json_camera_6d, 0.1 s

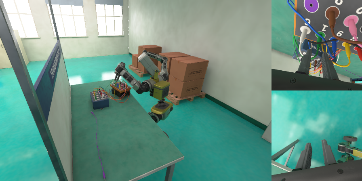R 143 -364 2023, 8 79 61, 88 22 -41, 24. L -248 -128 1693, -40 92 1, 74 33 -59, 24. Base. Camera 858, 2 -89 -46
{"right": {"position": [0.143, -0.364, 2.023], "rotation": [0.460, -0.574, 0.677, 0.884, 0.225, -0.410], "gripper": 0.024}, "left": {"position": [-0.248, -0.128, 1.693], "rotation": [0.544, 0.226, 0.808, 0.738, 0.331, -0.589], "gripper": 0.024}, "base": [0.000, 0.000, 0.000]}

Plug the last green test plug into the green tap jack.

{"right": {"position": [0.143, -0.364, 2.022], "rotation": [0.460, -0.574, 0.677, 0.884, 0.225, -0.410], "gripper": 0.024}, "left": {"position": [-0.272, -0.153, 1.647], "rotation": [0.500, 0.165, 0.850, 0.763, 0.379, -0.523], "gripper": 0.024}, "base": [0.000, 0.000, 0.000]}
